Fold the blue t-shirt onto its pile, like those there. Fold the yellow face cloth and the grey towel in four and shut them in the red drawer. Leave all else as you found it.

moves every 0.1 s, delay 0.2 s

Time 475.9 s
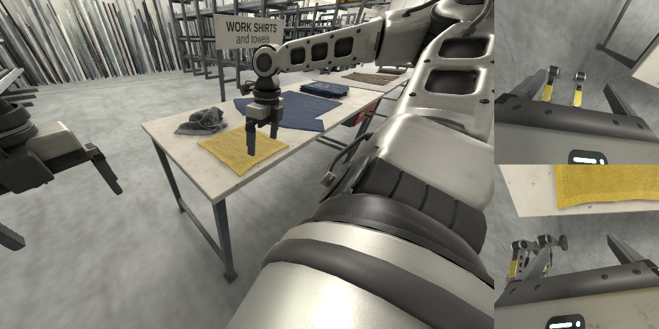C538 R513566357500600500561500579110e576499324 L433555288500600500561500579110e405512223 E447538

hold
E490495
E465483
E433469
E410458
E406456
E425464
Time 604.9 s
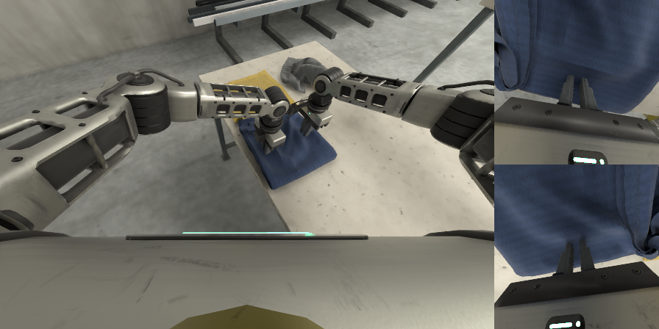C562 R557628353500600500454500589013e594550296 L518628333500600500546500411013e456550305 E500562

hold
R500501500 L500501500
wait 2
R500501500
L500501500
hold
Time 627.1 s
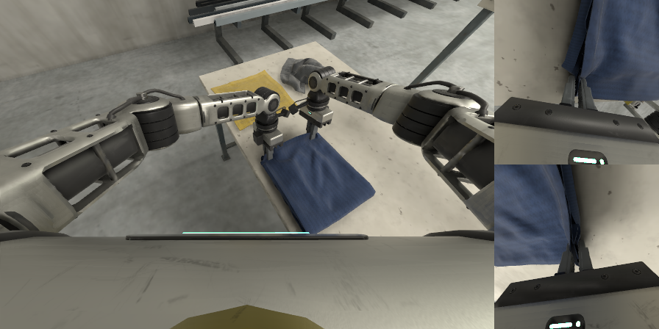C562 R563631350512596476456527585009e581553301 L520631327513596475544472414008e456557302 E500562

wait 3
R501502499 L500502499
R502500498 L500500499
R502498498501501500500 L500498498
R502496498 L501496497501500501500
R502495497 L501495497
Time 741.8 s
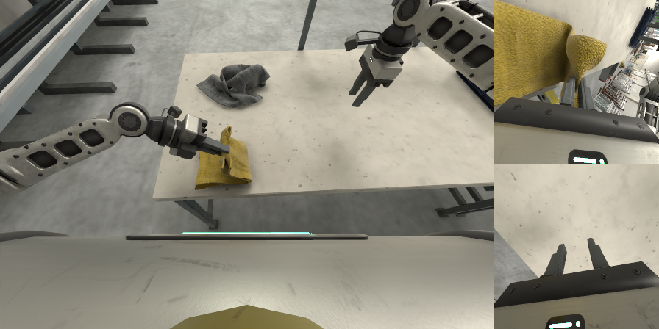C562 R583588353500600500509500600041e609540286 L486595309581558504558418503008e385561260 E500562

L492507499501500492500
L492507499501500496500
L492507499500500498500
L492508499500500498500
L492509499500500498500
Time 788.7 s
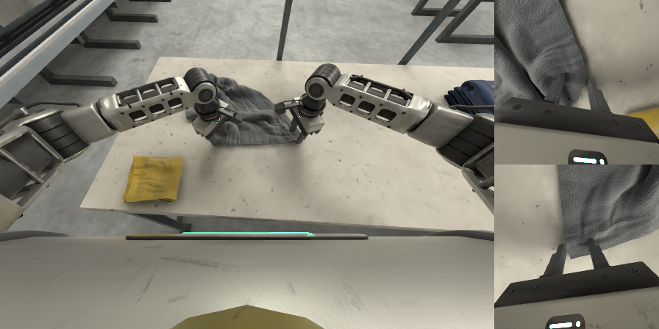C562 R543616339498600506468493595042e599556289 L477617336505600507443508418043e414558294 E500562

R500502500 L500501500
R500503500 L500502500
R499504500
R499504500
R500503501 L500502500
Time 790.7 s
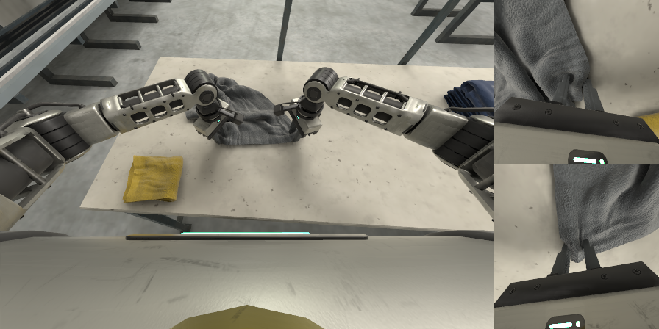C562 R542618341497599510468490594022e598557289 L478617338507599509442511419022e414559294 E500562

hold
R499502503501500500490 L500502501500500500490
R499501505501500500490 L501502502499500500490
R499501505501500500494 L502503503499500501494
R499502504500500500494 L502502503500500501494
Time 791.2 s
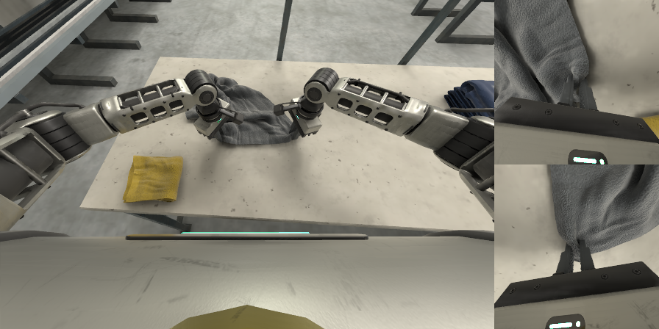C562 R542618342496599512468488594013e598557289 L479617339508599511443513419012e414559294 E500562

hold
L500502500499500500500
hold
L500502500499500500490
hold
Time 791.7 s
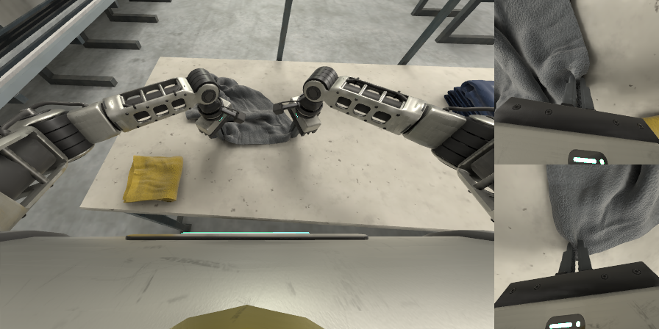C562 R542618343496599512468487594007e598557289 L479617340507599510443513419005e415559295 E500562

hold
R501499497500502499500 L499500501500498500500
R502496493500504499500 L499497502501495501500
R502493492501505499500 L499494503501494502500
R503491493501505499500 L500491504501494502500
R503489494500504499500 L500489504501494501500
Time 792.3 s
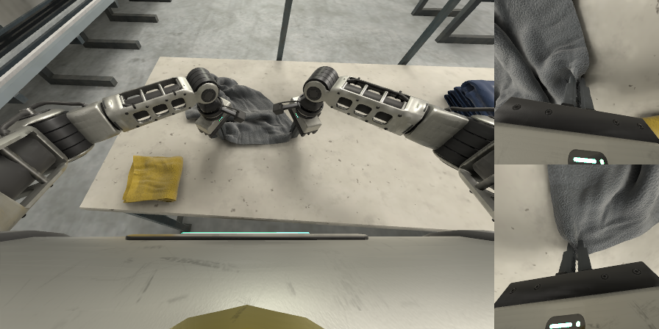C562 R542617341497599512471487595006e599557288 L479616340506599511446513417004e415559295 E500562

R502488495500504499500 L500488503501493501500
R502487496500504499500 L500488502501493502500
R503486498501504499500 L500487502501494501500
R504485500502505499500 L500485503502493500500
R504483502504505500500 L499483504503492499500
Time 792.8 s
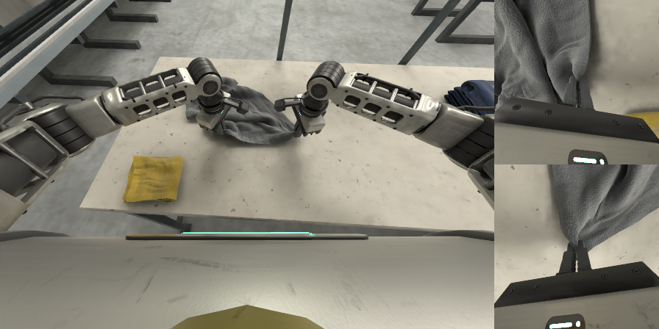C562 R543610338500599514478487597005e601554288 L479610341501599514455513411004e417556297 E500562

R504481503505505501500 L500482504504492498500
R504480503505505501500 L500480504505492497500
R505478503504505501500 L500478505505492498500
R505477504504505501500 L500476505505492498500
R505476505505505501500 L500476504505492498500
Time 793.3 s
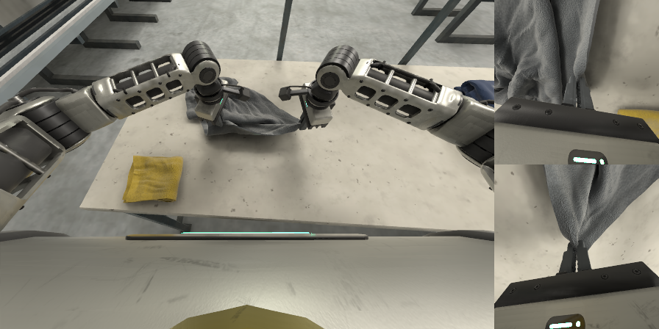C562 R545601339501598521487479597005e604551287 L479601343502598521469520407004e415554297 E500562

R504475504505505501500 L500475504504492498500
R504474504505505501500 L500474504504492498500
R503474504505505501500 L500474504505492497500
R503474504505505501500 L500474504505493497500
R502474504505505501500 L500474504505493498500
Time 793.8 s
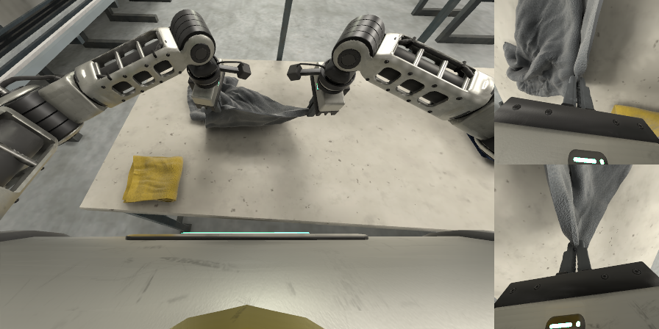C562 R548587341501596530497471596005e607547287 L479587346502596529483529406004e414550299 E500562

R501474504505503500500 L500474503505495499500
R500474504505501500500 L500474503505498499500
R500474504506501500500 L500474504506499499500
R501473504506501500500 L500473504506499499500
R501472503506500500500 L500472504506499499500
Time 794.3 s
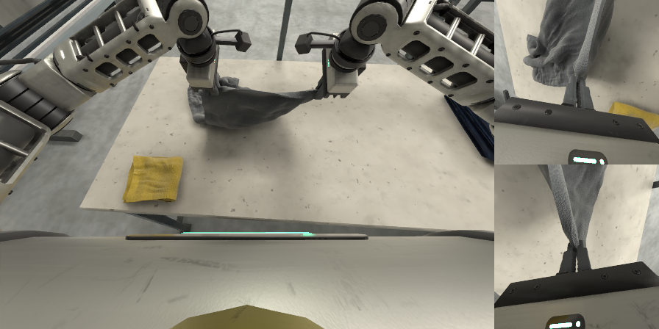C562 R548572344502592539503461592005e607542288 L479572348503592539492539408004e414545300 E500562

R500472503506500500500 L501472504506500499500
R500472504506501500500 L501472503506500500500
R500472504506501500500 L500471503506499500500
R500471503506501500500 L500471503507499499500e500483503
R500471503506500500500 L500472503507499499500e497479502
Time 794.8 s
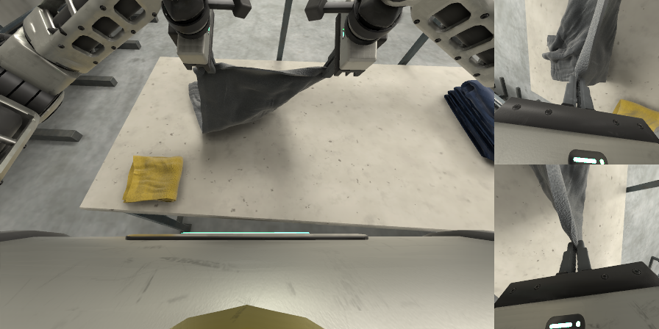C562 R549558346503588548504452587005e607537290 L479558349503588548493548412004e415538302 E500562

R500471503506500500500e499485503 L500472503506499499500e495476501
R500472503506500500500e500484502 L500472503506500499500
R500472502506501500500e501482501 L500472503506500499500
R500472502506501500500e501480501 L500472503506500500500e499480499
R500473502506501499500e500482501 L500472502506499500500e497478499
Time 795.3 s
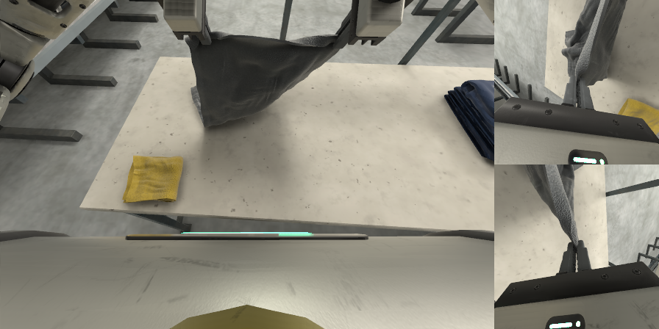C562 R549543347503582557504442582005e607529291 L479543351504582557495557418004e414528303 E500562

R501474502506500500500 L500473502506499499500e499481499
R500473501506500500500 L500473501506500499500e500485499
R500474501505500500500e499485500 L500474501506500500500
R500474501505500499500e501481498 L500474501506500500500
R500474500505500499500e501483498 L500474501506500499500
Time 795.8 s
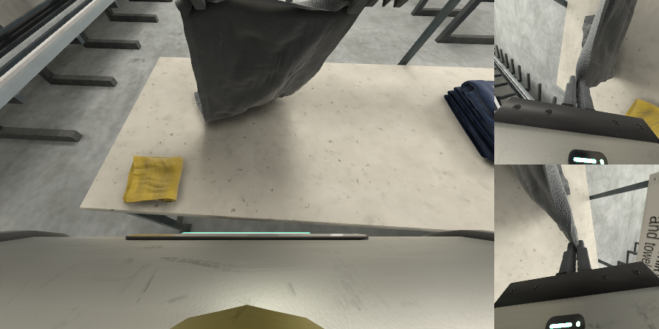C562 R549528348504575566505434575005e606521291 L479528352504575566496566425004e413518303 E500562

R500475499505500500500e499487499 L500474500506500499500e499483497
R500475500506500500500e498488500 L500475500505500500500e499478495
R500475500506500500500e499485498 L500475499505500500500e499480495
R500475499505500500500e500483496 L500475499506500500500
R500475498505500500500e499483496 L500475499506500499500
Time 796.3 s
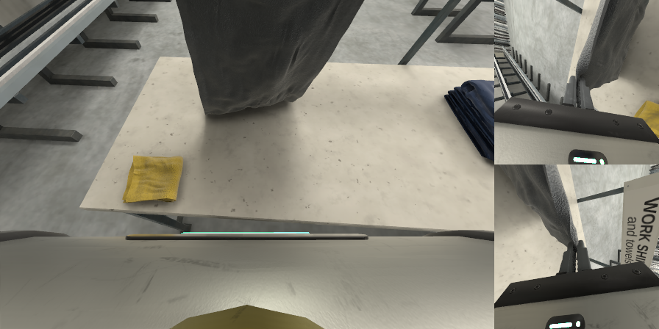C562 R549515348505568573504427568005e606513290 L479515352504569572496572431004e413509301 E500562

R500475498505500499500 L500475498506500499500
R499475499506500499500 L500475498505500500500
R499475498506500500500 L499475498505500500500
R500476498505500500500 L499475498506500500500
R501476497505500500500e499486495 L500476498506500500500
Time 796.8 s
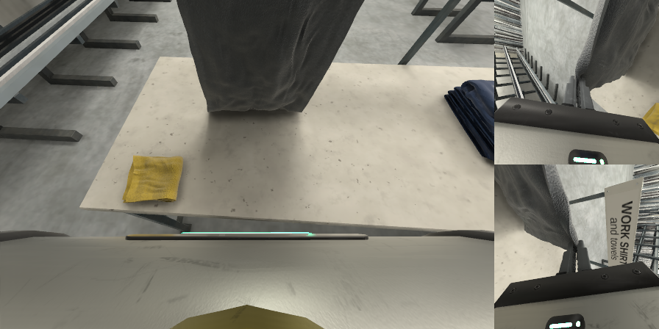C562 R548501347505561579503421561005e605506290 L479502351505562579496579438004e414503300 E500562

R500476497506500500500e500482492 L500476497506500499500
R500476497506500500500e500484493 L500476497506500499500
R500476497505500499500 L500476497506500500500
R500477497505500499500 L500477497505500500500
R500477496505500500500 L500477496505500500500
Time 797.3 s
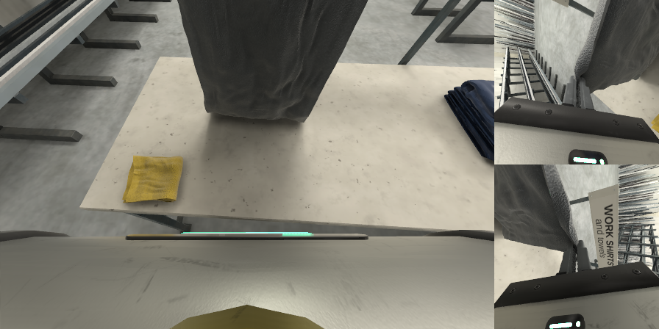C562 R548489346505553584503415553005e604499287 L479489350505553584497585447004e415498298 E500562

R499478496505500500500 L499478496505500499500
R499486497 L499486497504500499500
R500495499502500500500 L500495499
hold
hold
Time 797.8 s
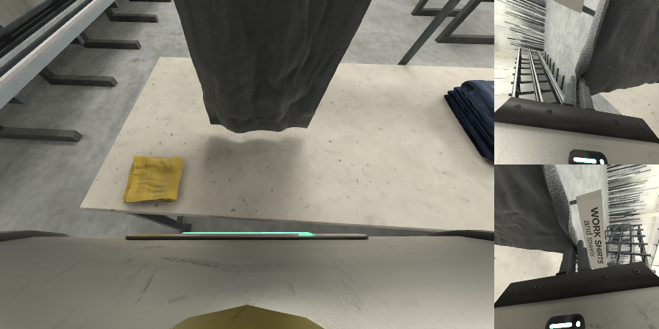C562 R548479344505547588503412547005e603495286 L479479348506547588498588453004e416494297 E500562

hold
hold
hold
hold
hold
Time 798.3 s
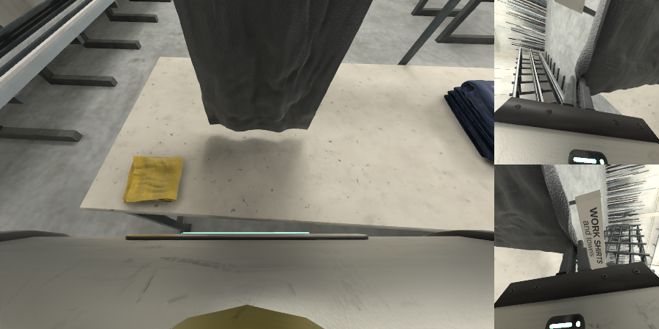C562 R548479344505547588503412546005e603496286 L479479348506547588498588453004e416494297 E500562

hold
hold
R500500500
hold
hold
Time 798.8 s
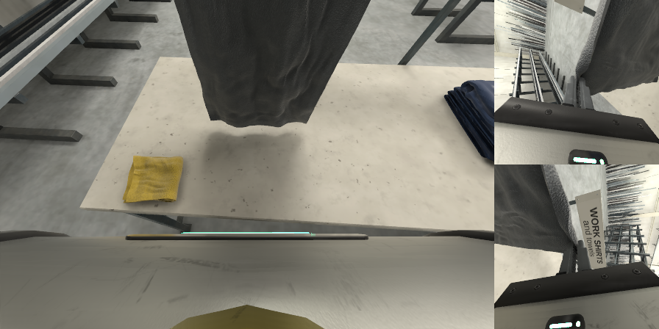C562 R548479344505547588503412547005e603496286 L479479348506547588498588453004e416494297 E500562

hold
hold
R500500500
hold
hold
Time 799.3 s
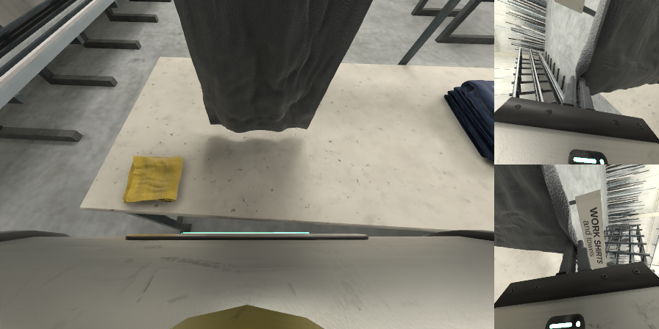C562 R548479344505547588503412547005e603496286 L479479348506547588498588453004e416494297 E500562

hold
hold
hold
hold
hold
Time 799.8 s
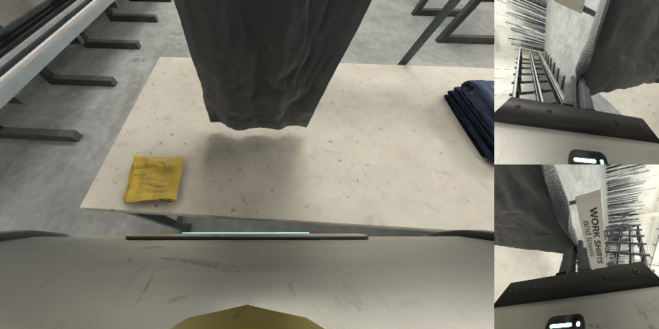C562 R548479344505547588503412547005e603496286 L479479348506547588498588453004e416494297 E500562

hold
hold
hold
hold
hold
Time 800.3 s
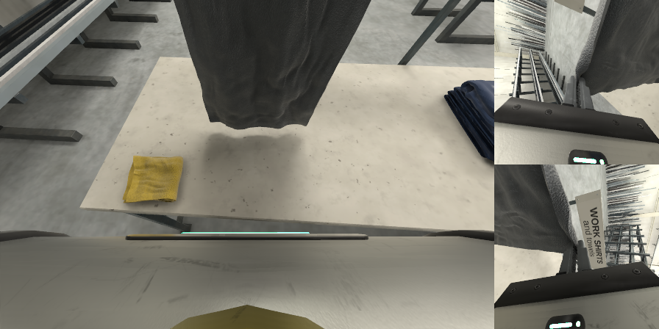C562 R548479344505547588503412547005e603496286 L479479348506547588498588453004e416494297 E500562

hold
hold
hold
hold
hold
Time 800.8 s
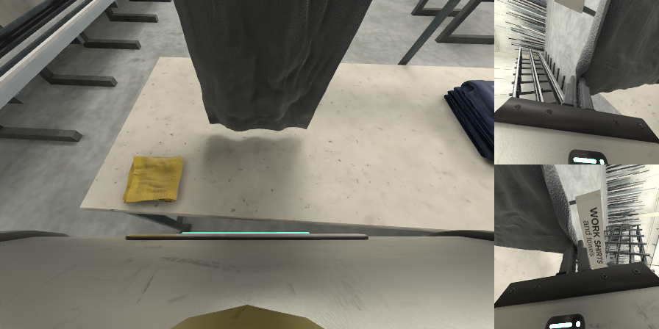C562 R548479344505547588503412547005e603496286 L479479348506547588498588453004e416494297 E500562

hold
hold
hold
hold
hold
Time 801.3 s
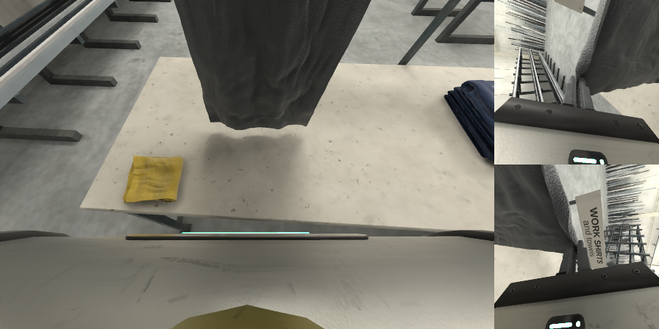C562 R548479344505547588503412547005e603496286 L479479348506547588498588453004e416494297 E500562

hold
hold
hold
hold
hold
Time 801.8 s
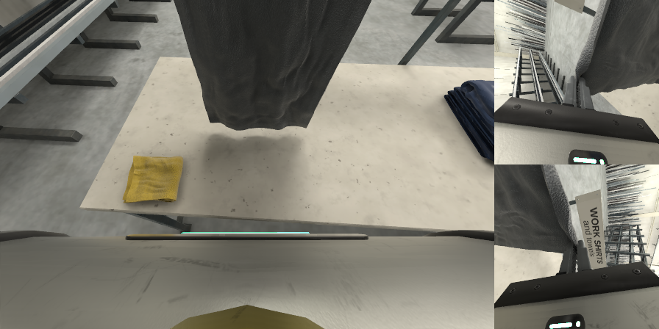C562 R548479344505547588503412547005e603496286 L479479348506547588498588453004e416494297 E500562

hold
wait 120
R501500499498500500500 L501500499499499501500e501495498
R501501498496500500500 L501500498497499501500e501492496
R501500496496500500500e500495497 L502500496497500500500e501491495
R501500495496500500500e501493494 L501500495496500500500e500492495
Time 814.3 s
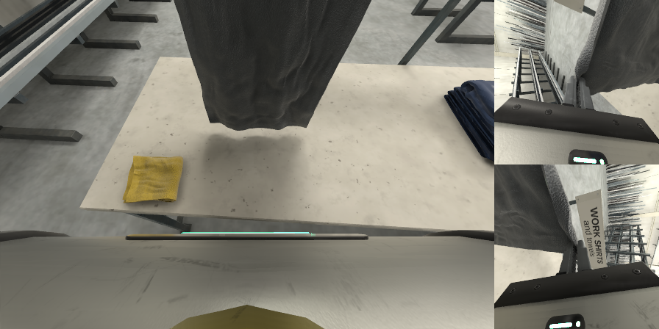C562 R549479344505548587503412548005e603495286 L479479348505548587497588452004e417492296 E500562

R501500494496500500500e502493494 L500500494496500500500e500491495
R500501493496500500500e501494495 L501500493496500501500e500491495
R500501492494500501500e500493495 L500501492495500501500e500491495
R500501490493500501500e499491495 L500501490493500500500e501491495
R499502488492500500500e499491495 L499501487492500500500e501490494
